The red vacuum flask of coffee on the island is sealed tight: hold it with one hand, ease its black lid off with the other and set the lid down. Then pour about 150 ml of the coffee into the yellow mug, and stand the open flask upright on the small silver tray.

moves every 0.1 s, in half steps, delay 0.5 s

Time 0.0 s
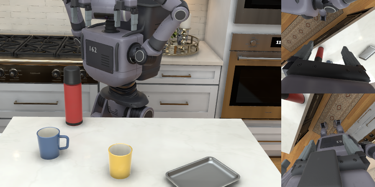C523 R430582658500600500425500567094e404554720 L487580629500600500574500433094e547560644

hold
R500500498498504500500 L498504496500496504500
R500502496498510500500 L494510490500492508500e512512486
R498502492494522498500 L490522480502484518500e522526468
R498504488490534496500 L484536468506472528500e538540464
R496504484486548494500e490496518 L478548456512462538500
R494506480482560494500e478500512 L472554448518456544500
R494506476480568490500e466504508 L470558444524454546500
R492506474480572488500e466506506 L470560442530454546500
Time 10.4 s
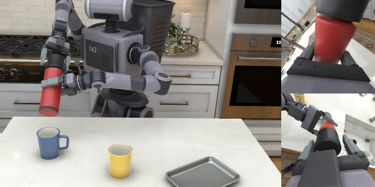C523 R413615585502564423416459464094e403567698 L408633566404527505525574562077e527631591

R500498500500500500460
R500498500498500500490
R500498502498500500490
R500498500500500500490
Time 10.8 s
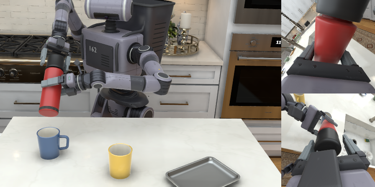C523 R413615585502564423416459464082e403567698 L408633566404527505525574562077e527631591

R500498500
hold
hold
hold
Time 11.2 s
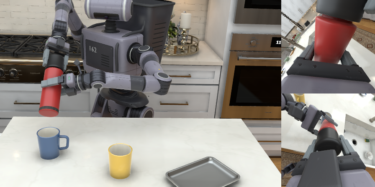C523 R413615585502563423416459464074e403567698 L408633566404527505525574562077e527631591

hold
R500498500498492510500
R500498500498482522500
R502500502498470536500
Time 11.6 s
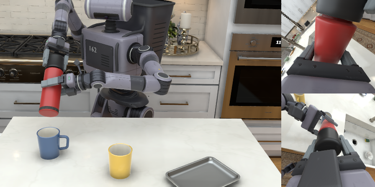C523 R413615585502564423416459464074e402567698 L408633566404527505525574563077e527631591

R504500502498460548500
R506500502498448562500
R504500502498438572500
R504502502498432578500
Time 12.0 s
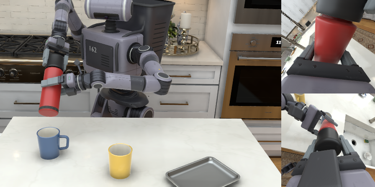C523 R412615585502564423421454460074e402568698 L408633566403525504522575563076e527632591

R504500502496432580500
R504500502496432578500
R506500502498432580500
R504502502498432580500
